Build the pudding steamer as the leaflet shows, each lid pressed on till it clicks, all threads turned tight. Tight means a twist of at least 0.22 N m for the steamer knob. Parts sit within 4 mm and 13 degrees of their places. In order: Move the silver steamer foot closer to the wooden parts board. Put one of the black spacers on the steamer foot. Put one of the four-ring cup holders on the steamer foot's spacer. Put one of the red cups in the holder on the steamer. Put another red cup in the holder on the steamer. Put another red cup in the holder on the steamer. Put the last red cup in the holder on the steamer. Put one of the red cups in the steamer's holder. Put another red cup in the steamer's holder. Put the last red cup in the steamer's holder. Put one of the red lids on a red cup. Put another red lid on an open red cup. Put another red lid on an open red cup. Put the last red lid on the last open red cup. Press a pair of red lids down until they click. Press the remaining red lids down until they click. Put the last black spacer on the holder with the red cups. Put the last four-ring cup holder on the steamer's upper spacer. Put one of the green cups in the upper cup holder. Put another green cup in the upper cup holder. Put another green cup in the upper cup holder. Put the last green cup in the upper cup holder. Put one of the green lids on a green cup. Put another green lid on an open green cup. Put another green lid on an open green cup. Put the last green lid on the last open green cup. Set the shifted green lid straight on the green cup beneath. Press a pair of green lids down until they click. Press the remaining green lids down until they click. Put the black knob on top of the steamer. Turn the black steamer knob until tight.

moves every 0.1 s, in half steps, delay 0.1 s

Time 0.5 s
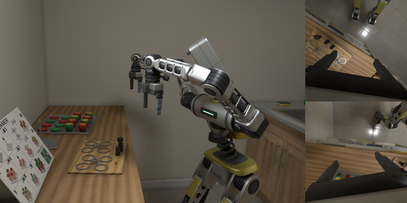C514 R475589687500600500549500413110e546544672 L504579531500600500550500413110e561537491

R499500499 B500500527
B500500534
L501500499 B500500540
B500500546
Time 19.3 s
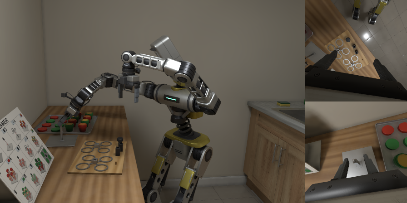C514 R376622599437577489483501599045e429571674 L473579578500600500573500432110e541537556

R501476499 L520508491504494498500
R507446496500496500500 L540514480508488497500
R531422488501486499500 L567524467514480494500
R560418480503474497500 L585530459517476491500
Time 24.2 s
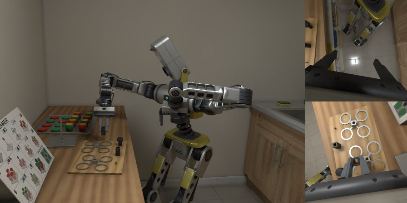C514 R435621579503588453400501496021e429571677 L532601549506591542599500486110e600559527

R384458536499492501500e504496528
R385456535499492501500e502498516
R385458535501492501500
R384458536501492501500
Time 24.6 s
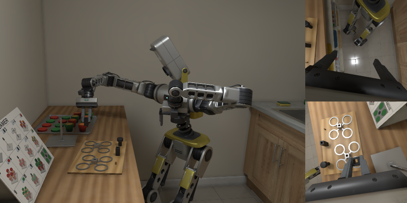C514 R414612586505588453400501491021e430571681 L532601549506591542599500486110e600558527

R382458535499492501500
R389460533499492501500
R400464530500494503500
R410472525500494503500
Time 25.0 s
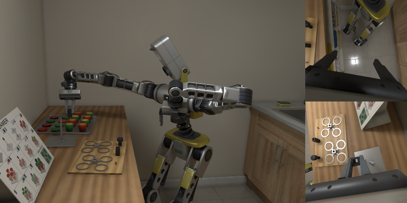C514 R390604594508588453401501485021e429571676 L532601549506591542599500486110e600558527

R435496519
R461522513501498501500
R480524506
R493514502
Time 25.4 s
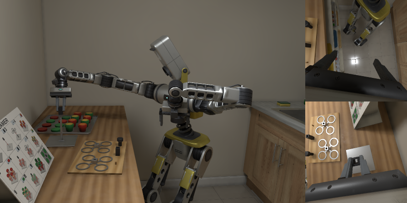C514 R378605598509588454402501483021e429571666 L532601549506591542599500486110e600558527

R500504497
R500502500
R500502500
hold
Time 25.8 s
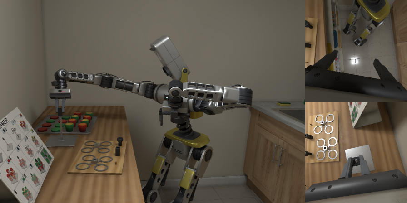C514 R378605597508588454402500483021e429571666 L532601549506591542599500486110e600558527

hold
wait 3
R500504500
R500516500
R500528500
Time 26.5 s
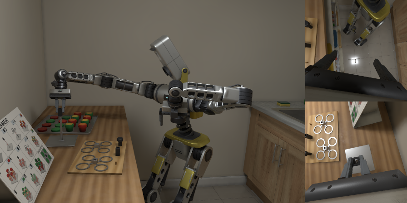C514 R378606597508588454402500483021e429571666 L532601549506591542599500486110e600558527

R500532500
R500528500
R500516500
hold
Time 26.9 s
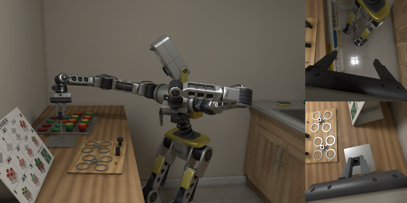C514 R378611598508588454402500483021e429574668 L532601549506591542599500486110e600558527

hold
R499502499
R499504499
R499522499
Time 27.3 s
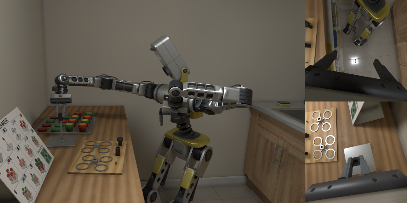C514 R378612598508588454402500483021e429574668 L532601549506591542599500486110e600558527

R499544499
R499562499
R499572499
R499578499500502500500
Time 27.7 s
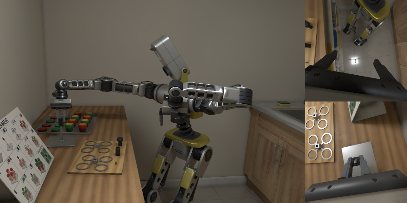C514 R378622598508588454402500483021e428578670 L532601549506591542599500486110e600558527

R499578499e497526500
R497566500e498518496
R497550500
R500538500
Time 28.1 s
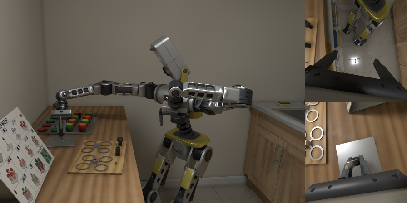C514 R378637597508588454401500483021e428583670 L532601549506591542599500486110e600559527

R500528500 L500500500
R500514500
R500504500
hold
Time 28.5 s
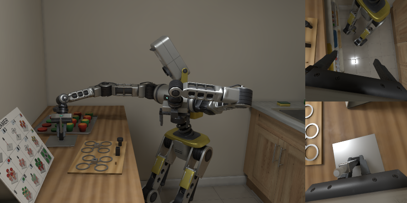C514 R378641597508588453401500484021e428586670 L532601549506591542599500486110e600559527

hold
R500502500500500500524
hold
R500502500
hold
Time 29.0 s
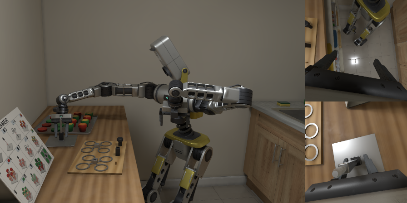C514 R378642597508588453401500484045e428586670 L532601549506591542599500486110e600559527

R500486500
R500462500
R500434500
R500416500
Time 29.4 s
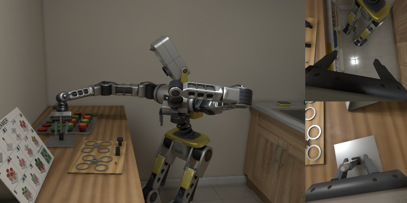C514 R378637597508588453401500484045e428584671 L532601549506591542599500486110e600559527

R500406500
R501400499
R510394495
R520388491
